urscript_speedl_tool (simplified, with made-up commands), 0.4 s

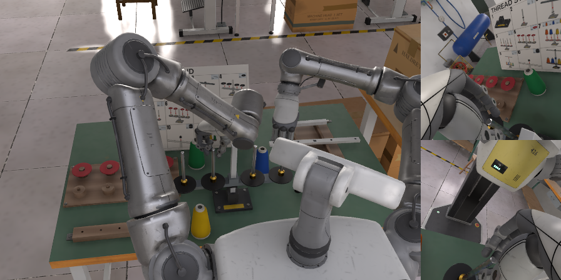R 213 805 948, -1 100 0, -27 0 -96, 17, tips 16 34 134, 26 67 135, 7 67 135, -11 43 71. L 3 804 919, 0 100 1, 83 1 -55, 17, tips 16 -34 134, 26 -68 135, 7 -67 135, -11 -43 71. Base. Camera 1028, -1 64 77, 100 1 0

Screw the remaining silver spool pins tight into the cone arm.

right: speedl(in_tool([-0.001, 0.001, -0.003, 0.00, 0.01, -0.43]), a=5)
right: rq_move(213)
right: set_thumb([0.000, 0.000, 0.000])
right: set_index([0.000, 0.000, 0.000])
right: set_middle([0.000, 0.000, 0.000])
right: set_ring([0.000, 0.000, 0.000])
left: speedl(in_tool([0.001, 0.000, -0.001, 0.01, 0.00, -0.43]), a=5)
left: rq_move(212)
left: set_thumb([0.000, 0.000, 0.000])
left: set_index([0.000, 0.000, 0.000])
left: set_middle([0.000, 0.000, 0.000])
left: set_ring([0.000, 0.000, 0.000])
set_base([0.000, 0.000, 0.000])
